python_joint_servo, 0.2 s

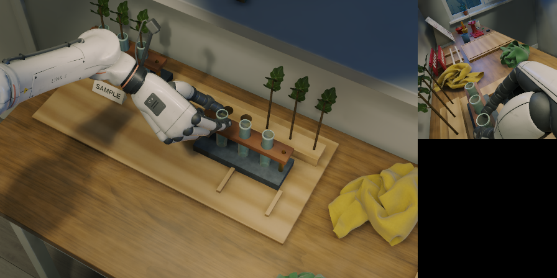R joints 17 25 94 -88 79 154, 626 -411 139, 48 -60 -63, -80 -60 -3, 8, tips 21 44 176, 22 85 178, 9 63 89, -14 60 80, -31 59 72. Torso joints 428. Camera -172 -603 1194, 56 15 -81, 26 -97 0
arm.servo_j([0.297, 0.441, 1.640, -1.531, 1.375, 2.689])
arm.gripper.move(0.008)
arm.move_thumb(0.021, 0.044, 0.176)
arm.move_index(0.022, 0.085, 0.178)
arm.move_middle(0.009, 0.063, 0.089)
arm.move_ring(-0.014, 0.060, 0.080)
arm.move_little(-0.031, 0.059, 0.072)
torso.move(0.428)

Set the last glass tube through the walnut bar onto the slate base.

arm.servo_j([0.298, 0.442, 1.639, -1.530, 1.375, 2.687])
arm.gripper.move(0.011)
arm.move_thumb(0.022, 0.042, 0.177)
arm.move_index(0.022, 0.087, 0.178)
arm.move_ring(-0.015, 0.060, 0.079)
arm.move_little(-0.030, 0.059, 0.073)
